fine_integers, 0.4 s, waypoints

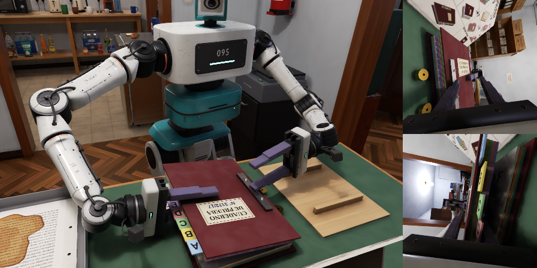R 470 -251 62, 19 97 -14, -2 -14 -99, 41. L 493 -134 107, 0 -99 -16, 0 -16 99, 62. Base. Camera 907 -564 536, -74 48 -48, 53 85 2
46993,-25088,6237,-17043,1630,-1467,4082,49350,-13397,10689,17310,-6,-8,6237,0,0,0

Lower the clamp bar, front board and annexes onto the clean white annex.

46296,-26748,6359,-16898,1643,-1544,4457,49296,-13347,10211,17385,-12,31,6365,-2,-2,4
